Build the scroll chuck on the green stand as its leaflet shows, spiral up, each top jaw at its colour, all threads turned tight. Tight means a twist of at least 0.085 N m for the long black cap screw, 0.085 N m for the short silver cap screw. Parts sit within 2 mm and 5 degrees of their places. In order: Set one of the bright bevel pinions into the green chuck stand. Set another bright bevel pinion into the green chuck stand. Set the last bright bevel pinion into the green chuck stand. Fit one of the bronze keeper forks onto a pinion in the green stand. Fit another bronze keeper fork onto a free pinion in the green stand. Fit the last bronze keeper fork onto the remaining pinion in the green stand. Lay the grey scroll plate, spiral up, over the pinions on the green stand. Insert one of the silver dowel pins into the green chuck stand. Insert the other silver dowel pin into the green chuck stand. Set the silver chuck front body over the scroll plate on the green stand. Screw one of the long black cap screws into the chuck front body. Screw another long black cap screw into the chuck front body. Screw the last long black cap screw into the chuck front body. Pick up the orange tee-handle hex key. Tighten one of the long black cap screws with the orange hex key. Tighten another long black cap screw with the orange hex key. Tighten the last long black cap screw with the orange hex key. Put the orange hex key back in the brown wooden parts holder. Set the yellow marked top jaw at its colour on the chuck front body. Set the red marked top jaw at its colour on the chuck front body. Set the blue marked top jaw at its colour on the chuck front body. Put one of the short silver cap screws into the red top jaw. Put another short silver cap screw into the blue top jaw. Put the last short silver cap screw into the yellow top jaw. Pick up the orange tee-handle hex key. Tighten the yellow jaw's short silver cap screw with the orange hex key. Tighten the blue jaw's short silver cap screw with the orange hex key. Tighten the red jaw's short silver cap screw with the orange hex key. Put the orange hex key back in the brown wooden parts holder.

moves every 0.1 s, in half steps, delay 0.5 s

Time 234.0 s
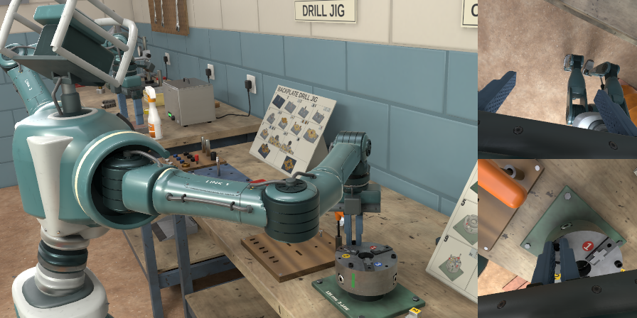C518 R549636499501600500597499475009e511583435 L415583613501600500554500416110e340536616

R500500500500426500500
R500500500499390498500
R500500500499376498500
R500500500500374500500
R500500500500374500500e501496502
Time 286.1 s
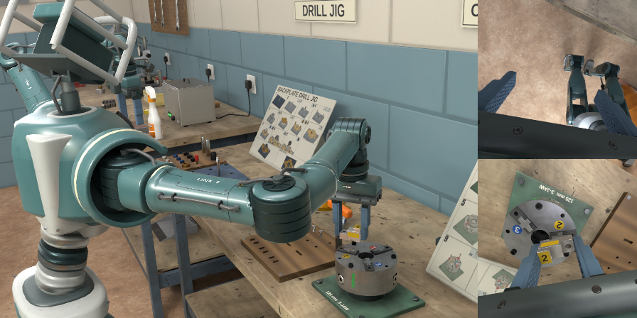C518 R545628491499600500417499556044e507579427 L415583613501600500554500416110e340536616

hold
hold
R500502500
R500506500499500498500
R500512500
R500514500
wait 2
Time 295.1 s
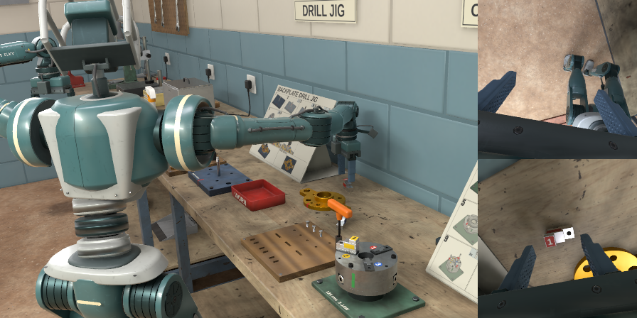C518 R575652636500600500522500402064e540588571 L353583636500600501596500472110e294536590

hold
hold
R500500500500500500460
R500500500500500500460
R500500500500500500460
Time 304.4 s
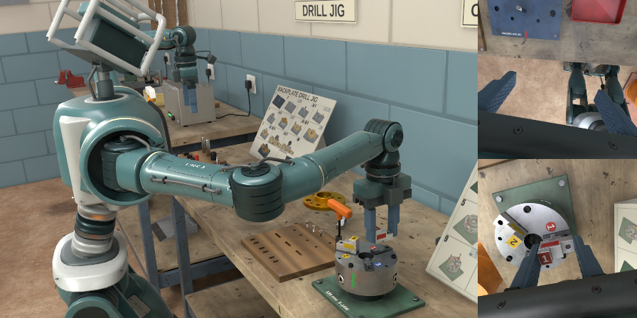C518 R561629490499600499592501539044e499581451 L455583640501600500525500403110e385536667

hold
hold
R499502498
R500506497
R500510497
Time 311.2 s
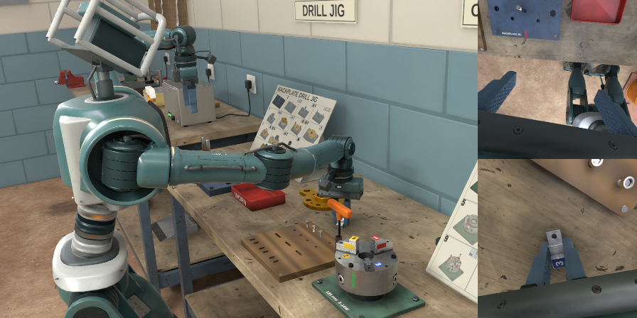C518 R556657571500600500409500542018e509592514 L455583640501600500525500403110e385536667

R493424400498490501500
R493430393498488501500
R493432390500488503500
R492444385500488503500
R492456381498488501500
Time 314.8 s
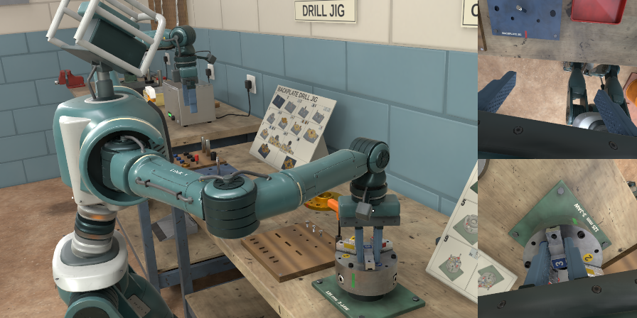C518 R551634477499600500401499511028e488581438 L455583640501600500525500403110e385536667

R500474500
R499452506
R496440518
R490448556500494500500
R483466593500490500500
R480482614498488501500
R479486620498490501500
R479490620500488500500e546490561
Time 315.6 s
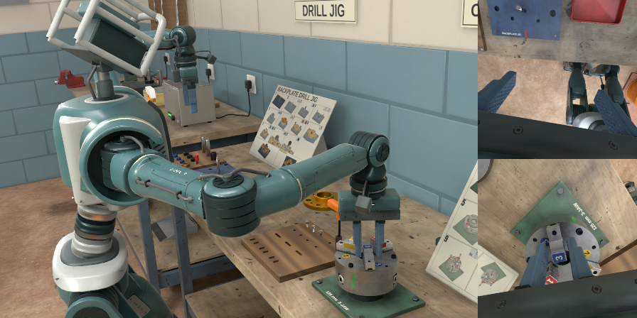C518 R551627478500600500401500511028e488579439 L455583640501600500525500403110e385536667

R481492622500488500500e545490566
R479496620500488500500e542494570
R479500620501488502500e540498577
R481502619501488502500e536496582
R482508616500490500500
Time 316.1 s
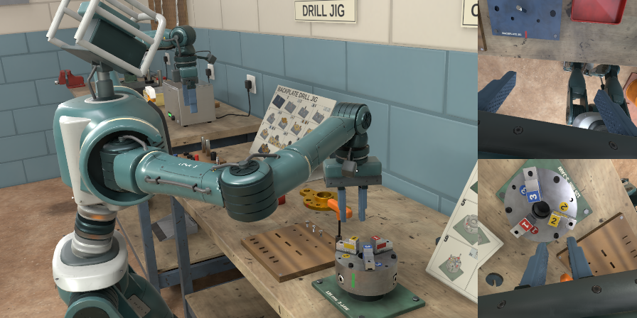C518 R547620503499600499400499503028e499577451 L455583640501600500525500403110e385536667

R484536599500492500500
R489572574500492500500
R493592549
R495590535502496499500
R498578521
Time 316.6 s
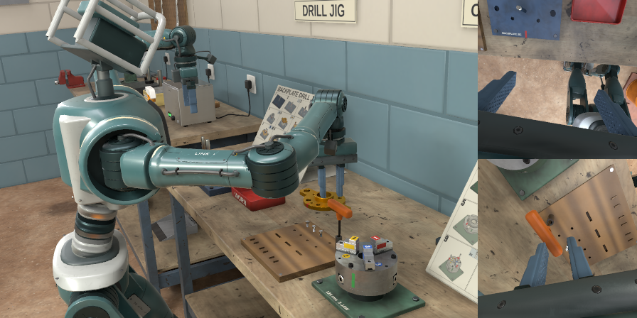C518 R542619534499600499400499492028e509576472 L455583640501600500525500403110e385536667

R498562511
R501542504
R501526502
R500512500
hold
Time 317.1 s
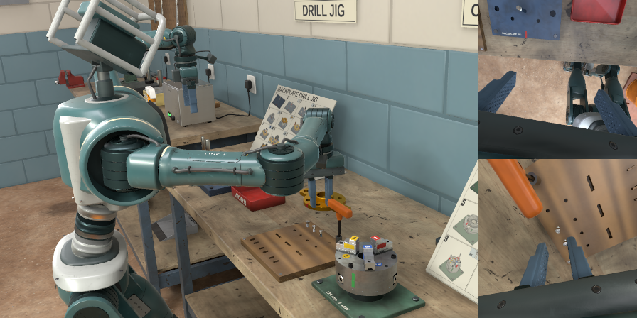C518 R539638550499600499401499486028e511585482 L455583640501600500525500403110e385536667

hold
hold
R500506500500500500491
R500516500
R500526500
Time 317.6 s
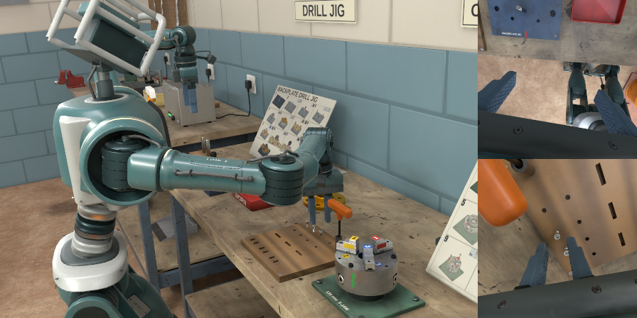C518 R539646551499600499401499486028e511588482 L455583640501600500525500403110e385536667

R500532500
R500528500
R500518500
hold
R500502500
hold
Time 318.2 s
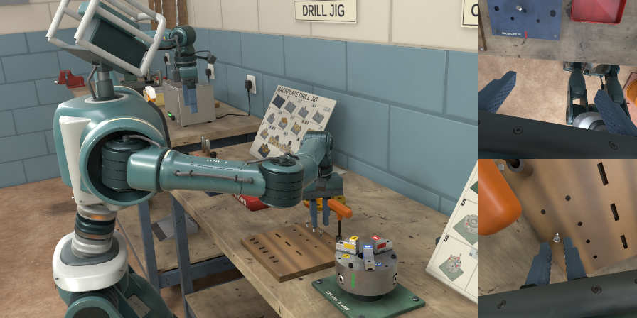C518 R539650551499600499401499486019e510590482 L455583640501600500525500403110e385536667

hold
R500500500500500500481
hold
hold
hold
hold
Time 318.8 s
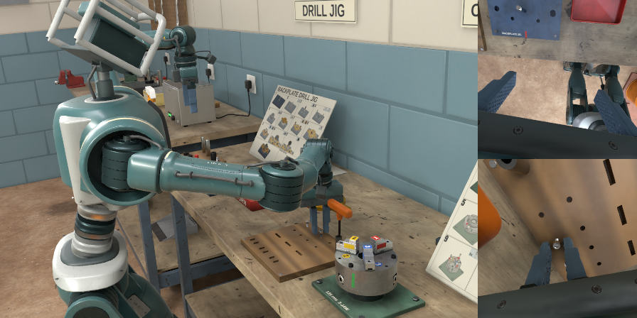C518 R539653551499600499401499486019e510591482 L455583640501600500525500403110e385536667

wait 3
R500490500
R500476500
R500452500
R500432497
R505410489500506500500
R508396480501512502500
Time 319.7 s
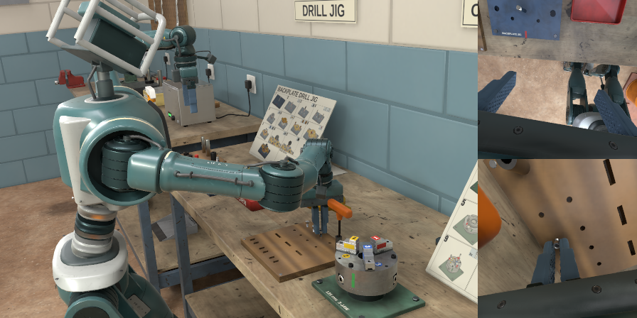C518 R539653551499600499401499486009e510591482 L455583640501600500525500403110e385536667

R512388469500520500500
R516392460500526500500
R524414441500536500500
R535438421498548501500
R543468406498558501500
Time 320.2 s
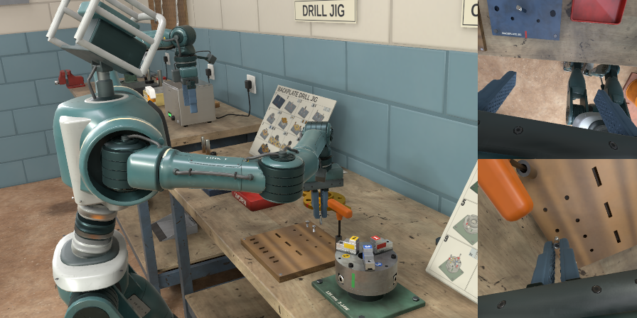C518 R539637550499600499401499489009e511583480 L455583640501600500525500403110e385536667

R546490396500566500500
R549502392500568500500
R549506392500568500500
R550510394498568501500
R546514396498566501500
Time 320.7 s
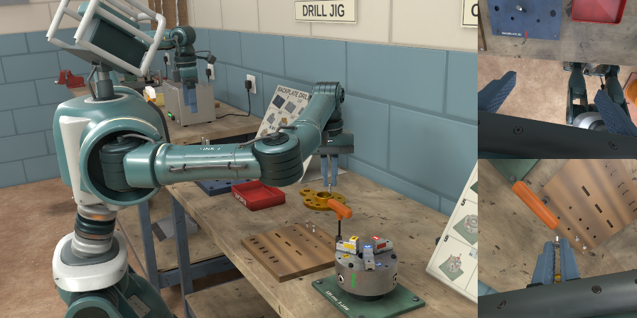C518 R546614535499600500402499521009e508574471 L455583640501600500525500403110e385536667

R543518406499560498500
R537522420499550498500
R523532447500532500500
R513542474500518500500
R505536489
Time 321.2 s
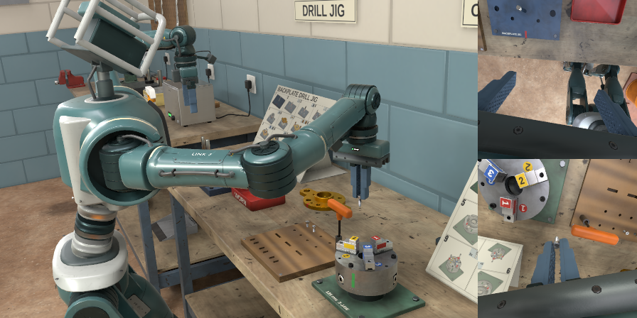C518 R559615507498600500432499574009e503575459 L455583640501600500525500403110e385536667

R502524496
R500510500
hold
hold
hold
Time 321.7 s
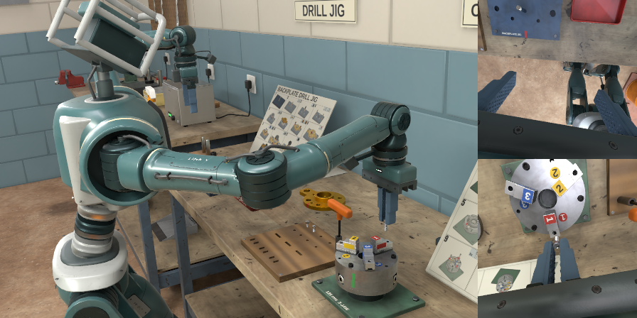C518 R565623492498600500460499592009e502578455 L455583640501600500525500403110e385536667

hold
R501500502
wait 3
R501504502499500498500
R501508502500500497500
R500512500
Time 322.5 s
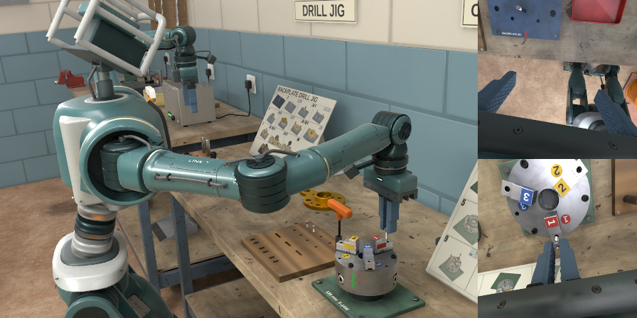C518 R565625492498600500460500592009e502579455 L455583640501600500525500403110e385536667

R502512499
hold
hold
hold
R500500500
R500494500
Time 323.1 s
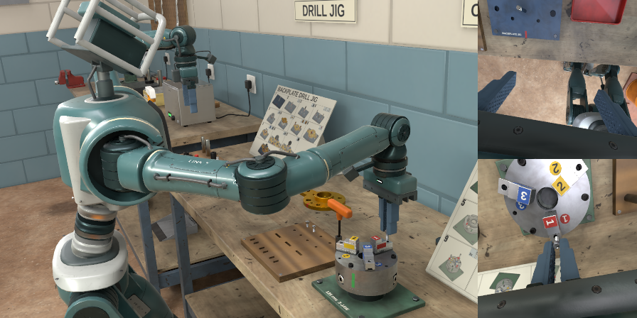C518 R566627492500600500460500592009e501579455 L455583640501600500525500403110e385536667

R500492500
hold
hold
hold
R502502499
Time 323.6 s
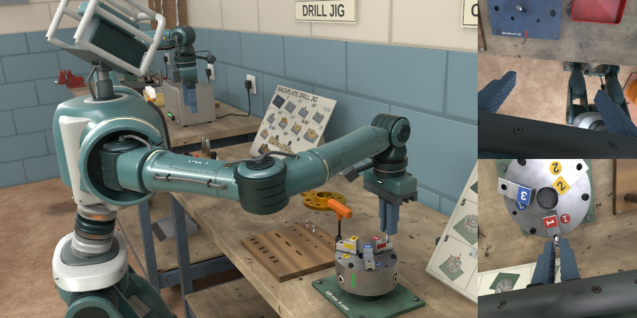C518 R566627492500600500460500592009e501579455 L455583640501600500525500403110e385536667

R500504497
R499510498
R500512500
R500508500
hold
R500500500
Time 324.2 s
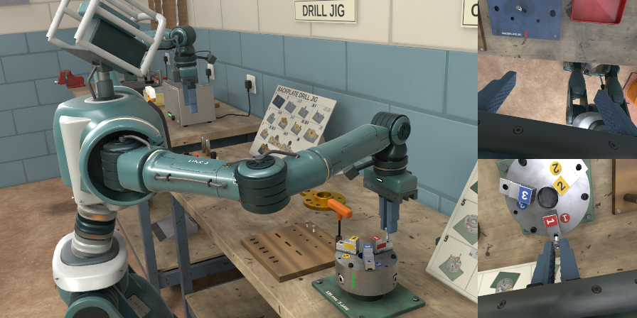C518 R566626492500600500460500592009e501579455 L455583640501600500525500403110e385536667

hold
R500502500
R500506500
R500512500
R500514500
R500514500
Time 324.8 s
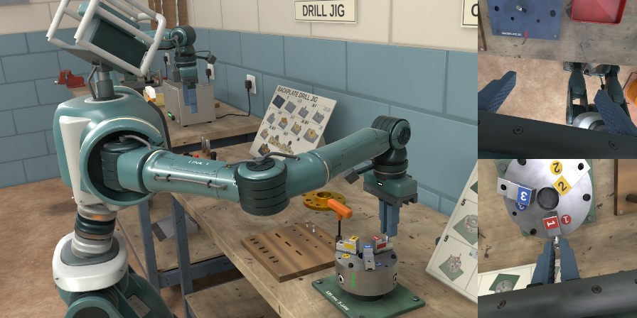C518 R566628492500600500460500592009e501580455 L455583640501600500525500403110e385536667

hold
hold
hold
R500500500500502500510
R500500500500502500507
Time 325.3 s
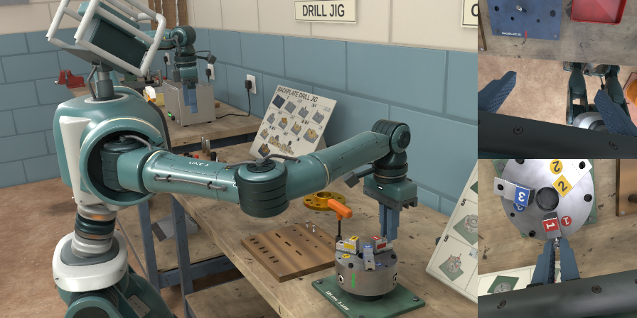C518 R566630492500600500460500592009e501581454 L455583640501600500525500403110e385536667

hold
hold
hold
hold
R500488500500498500503
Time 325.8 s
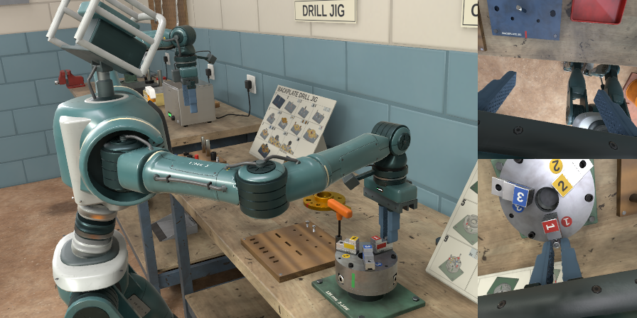C518 R566631492500600500461500592018e501581454 L455583640501600500525500403110e385536667

R498474504
R491460521499486498500
R481454543499472498500e506476508 Le500500500
R466460573500450500500
R454472598500432500500
R449486612498424501500
R449492615498422501500
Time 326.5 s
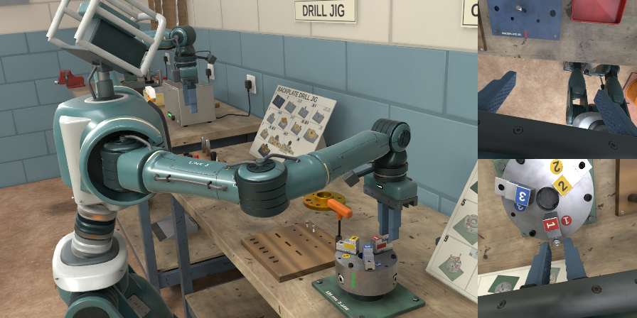C518 R565627492500600500459500591019e501579455 L455583640501600500525500403110e385536667

R447496616501422502500
R448500613501422502500
R448512610500422500500
R451528608500426500500
R458556596500436500500
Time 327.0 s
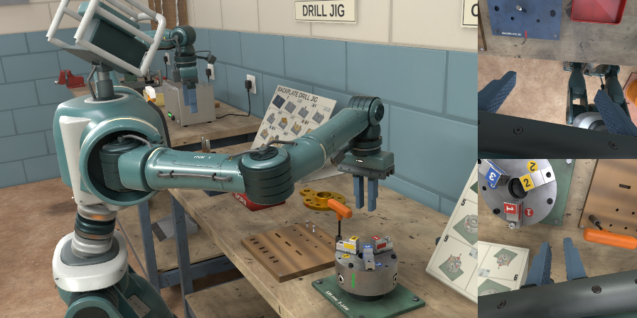C518 R555620515500600499419500558019e505576462 L455583640501600500525500403110e385536667

R465582579498446501500
R472594561500458503500
R479590549501466502500
R486578532502478499500
R493562517502488499500
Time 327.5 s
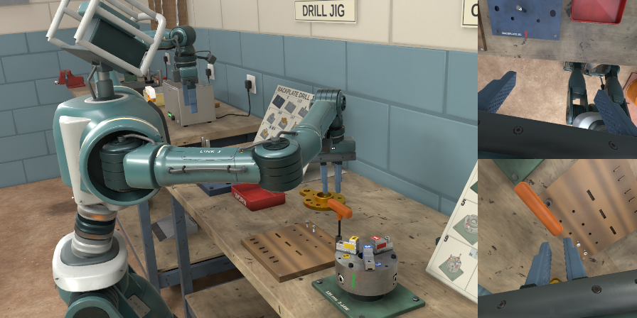C518 R542623544500600500400500493019e511579478 L455583640501600500525500403110e385536667

R497544507
R500526503
R500512500500500500500
hold
hold
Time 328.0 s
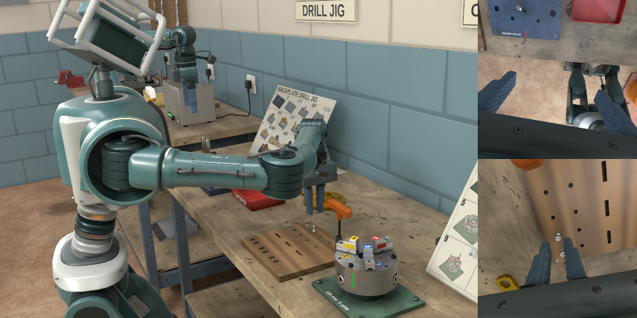C518 R536645557499600499407499462019e511589487 L455583640501600500525500403110e385536667

R502508499
R502516499
R502518499
R500514500
R500508500
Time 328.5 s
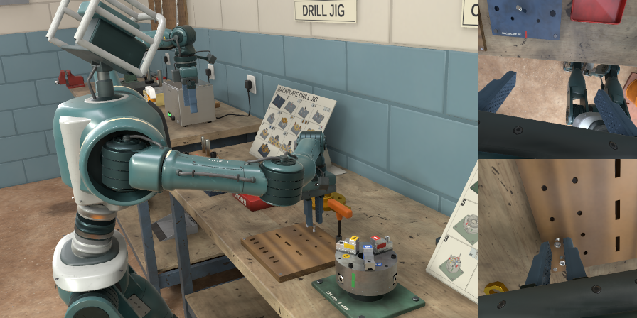C518 R536650557499600500408499461019e511590487 L455583640501600500525500403110e385536667

hold
hold
R500500500500500500481
hold
hold
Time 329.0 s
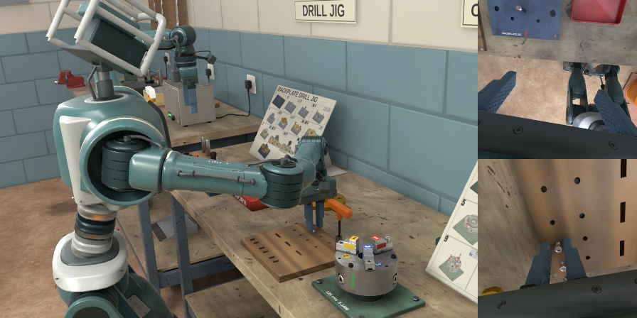C518 R536653557499600500408499461019e511592487 L455583640501600500525500403110e385536667

hold
hold
hold
R500488500
R500474500
R499450498
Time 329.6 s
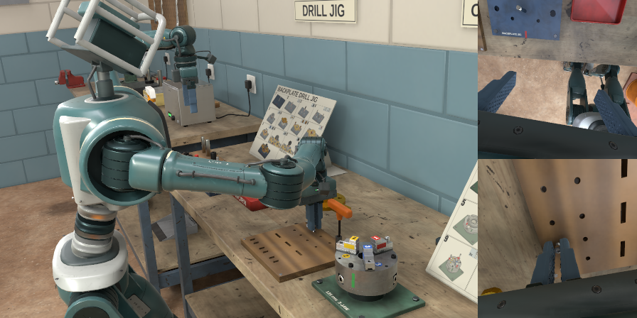C518 R536654557499600500408499461009e511592487 L455583640501600500525500403110e385536667

R498432494500502500500
R504410478500504500500
R507400458500508500500
R509398440500510500500
R511404429500512500500
R514416416498514501500
